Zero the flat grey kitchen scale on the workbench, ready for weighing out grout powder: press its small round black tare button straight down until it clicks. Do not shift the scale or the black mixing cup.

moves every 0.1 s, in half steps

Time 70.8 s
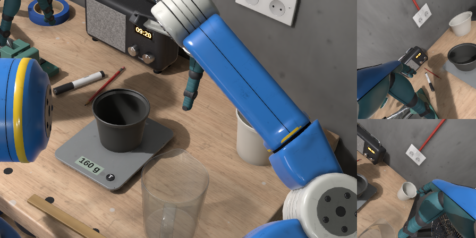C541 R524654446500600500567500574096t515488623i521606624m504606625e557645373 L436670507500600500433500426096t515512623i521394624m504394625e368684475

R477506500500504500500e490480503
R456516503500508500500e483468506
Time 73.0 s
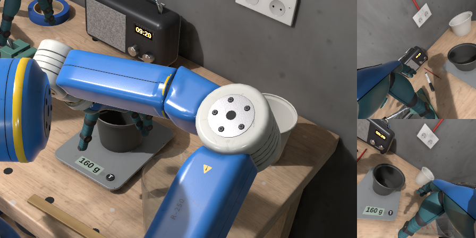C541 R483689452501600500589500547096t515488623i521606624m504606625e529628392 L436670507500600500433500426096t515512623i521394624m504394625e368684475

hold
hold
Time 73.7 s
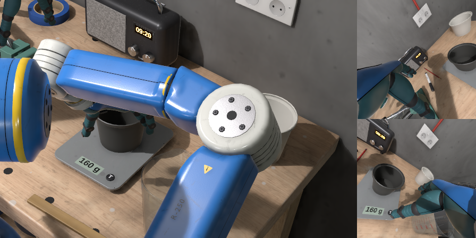C541 R483689451501600500589499547087t560520621i523622616m504622623e529628392 L436670507500600500433500426096t515512623i521394624m504394625e368684475

Rt500581455m500530481
Rt482552469m500516488
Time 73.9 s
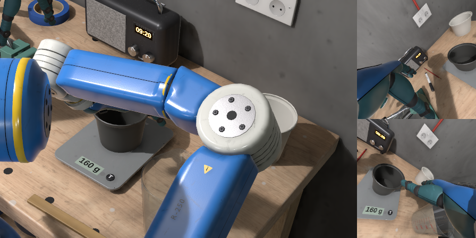C541 R483689451501600500589499547059t580564598i526636605m504641613e529628392 L436670507500600500433500426096t515512623i521394624m504394625e368684475

Rt480526484i500503496m500505495
Rt490506498i497493506m500493506
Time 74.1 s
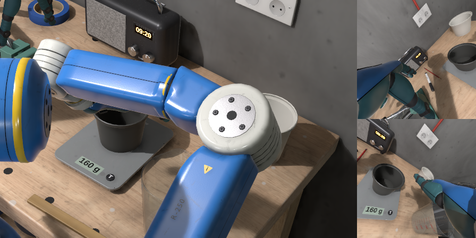C541 R483689451501600500589500547030t563600576i526639602m504651605e529628392 L436670507500600500433500426096t515512623i521394624m504394625e368684475

Rt494488509i491464523m500460520
Rt489472514i492431524m500412506
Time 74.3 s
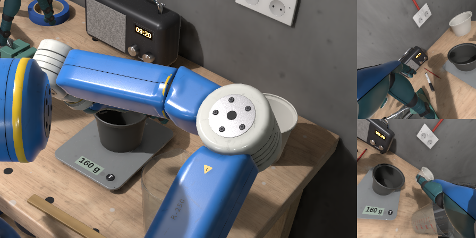C541 R483689451501600500589499547024t558601576i524634607m504646609e529628392 L436670507500600500433500426096t515512623i521394624m504394625e368684475

Rt478459508i495423513m502405469
Rt470456496i498448502m503436451
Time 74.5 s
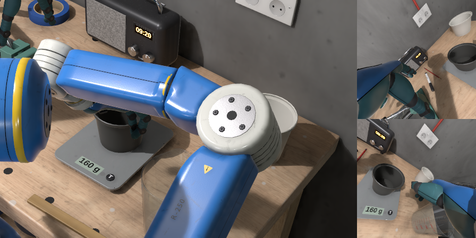C541 R483689451501600500589500547000t547578589i517577629m504566614e529628392 L436670507500600500433500426096t515512623i521394624m504394625e368684475

Rt476468495i499476497m502478461
Rt486483494m501496485
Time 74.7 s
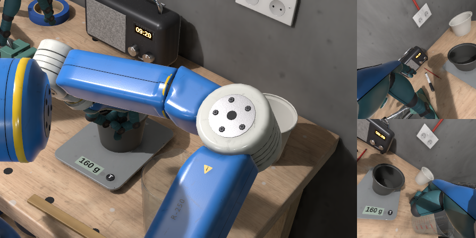C541 R483689451501600500589499547000t529552584i516555626m506545579e529628392 L436670507500600500433500426096t515512623i521394624m504394625e368684475

Rt494493498i500497499
R501500498t498498497
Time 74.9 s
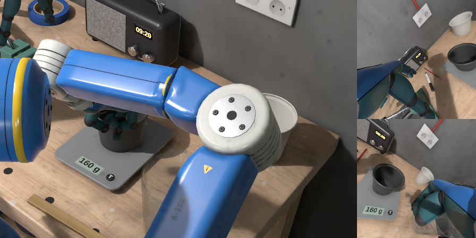C541 R483689451501600500588499547000t524547582i516553626m506544575e529628392 L436670507500600500433500426096t515512623i521394624m504394625e368684475

R498518506t497497498i501495499m500500499
R495542513t498498499
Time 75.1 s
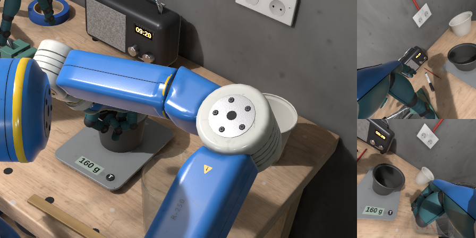C541 R483690452501600500588499547000t523546580i517551625m506543575e529629392 L436670507500600500433500426096t515512623i521394624m504394625e368684475

R494566517i501496499
R494576517i500499500
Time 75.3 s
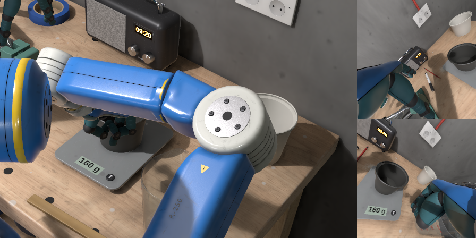C541 R482696454501600500588499547000t521544580i517548625m506544574e528632395 L436670507500600500433500426096t515512623i521394624m504394625e368684475

R496584511e489540528
R496582505e490540526
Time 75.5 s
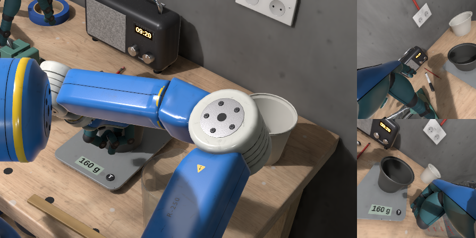C541 R482704455501600500589500546000t521544580i517548625m506544574e527636398 L436670507500600500433500426096t515512623i521394624m504394625e368684475

R497574501e494536521
R498558499e495532518
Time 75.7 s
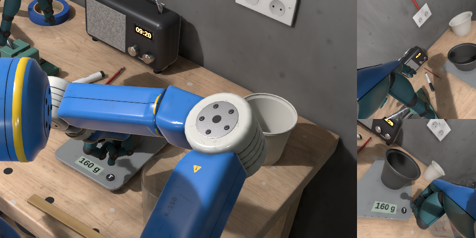C541 R482712456501600500589499546000t521544580i517548625m506544574e526639400 L436670507500600500433500426096t515512623i521394624m504394625e368684475

R499542497e496522511
R499530497
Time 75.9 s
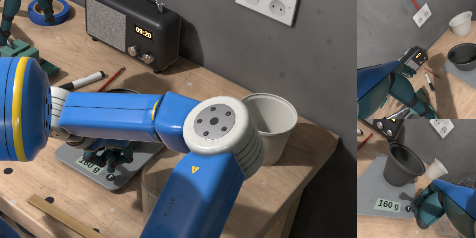C541 R481716456501600500589499547000t521544580i517548625m506544574e526642401 L436670507500600500433500426096t515512623i521394624m504394625e368684475

R500522496
R501518498
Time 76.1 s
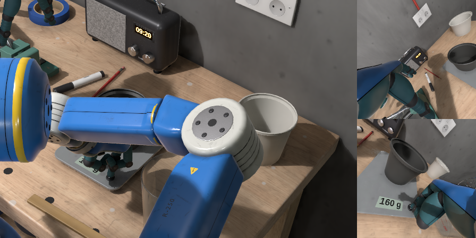C541 R481719456501600500589499547000t521544580i517548625m506544574e526643402 L436670507500600500433500426096t515512623i521394624m504394625e368684475

R501510498
hold
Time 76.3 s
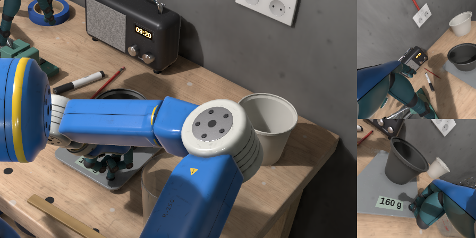C541 R482719456501600501589499546000t521544580i517547624m506544574e526643402 L436670507500600500433500426096t515512623i521394624m504394625e368684475

R499508497499500502500
L500498500
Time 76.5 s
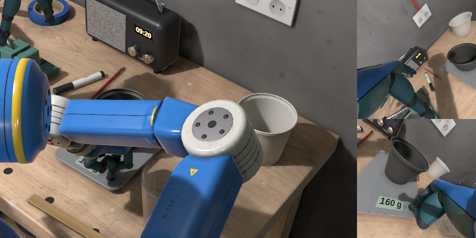C541 R482719456501600501589499546000t521544580i517547624m506544574e526644402 L436670506500600500433500426096t515512623i521394624m504394625e368684475

hold
R499496497
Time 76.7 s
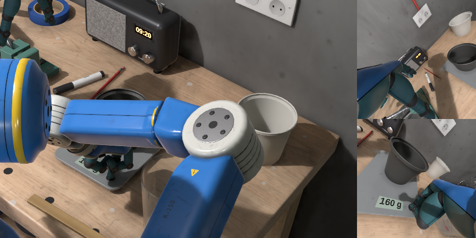C541 R482719456500600501589499546000t521544580i517547624m506544574e526644402 L436670506500600500433500426096t515512623i521394624m504394625e368684475

R499478497
R501446498
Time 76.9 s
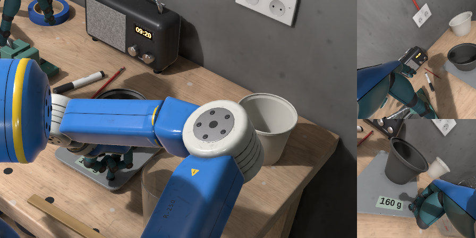C541 R481719456500600500589500546000t521544580i517548625m506544574e526643401 L436670507500600500433500426096t515512623i521394624m504394625e368684475

R501412496
R501390492
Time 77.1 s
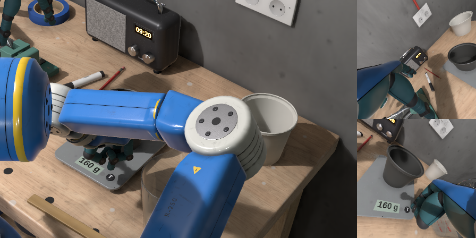C541 R481714456500600500588500547000t521544580i517548625m506544574e527640400 L436670507500600500433500426096t515512623i521394624m504394625e368684475

R501382487e498440471
R501392487
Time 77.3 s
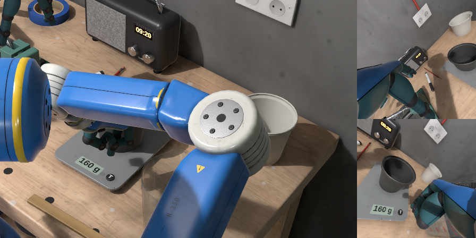C541 R482701455500600500589500546000t521544580i517548625m506544574e527634397 L436670507500600500433500426096t515512623i521394624m504394625e368684475

R498416489
R499448491
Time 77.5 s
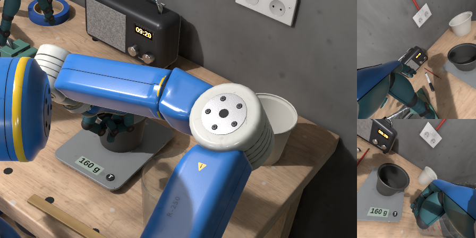C541 R481692454500600500589500546000t521544580i517548625m506544574e527630394 L436670507500600500433500426096t515512623i521394624m504394625e368684475

R500474494
hold
